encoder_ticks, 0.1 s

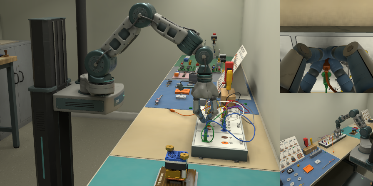R joints 60 -58 35 93 0 49 -47, 582 -156 71, 5 0 -100, 70 71 4, 4, tips 0 -6 155, 10 0 157, 0 17 154, -16 0 155. Torso joints 557. Base. Camera 617 -1551 525, -21 95 -24, 98 22 1
2733,1383,2443,3112,2045,2604,1512,4,0,-6,155,10,0,157,0,17,154,-16,0,155,557,0,0,2048

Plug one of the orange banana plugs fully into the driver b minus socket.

2728,1389,2448,3106,2044,2615,1513,4,0,-18,156,16,0,155,0,18,155,-18,0,155,556,0,0,2048
